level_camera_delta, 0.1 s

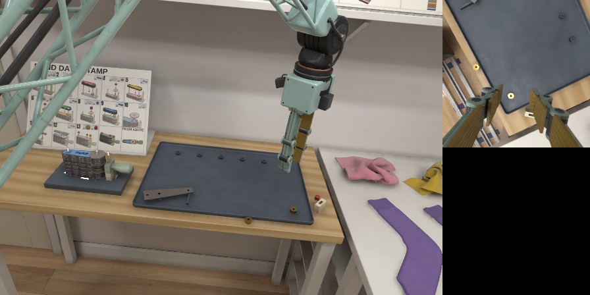R 233 476 759, -2 100 0, 62 1 78, 56. Base. Camera 644, 4 52 86, 100 -8 0

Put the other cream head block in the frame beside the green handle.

R552512494501506498500
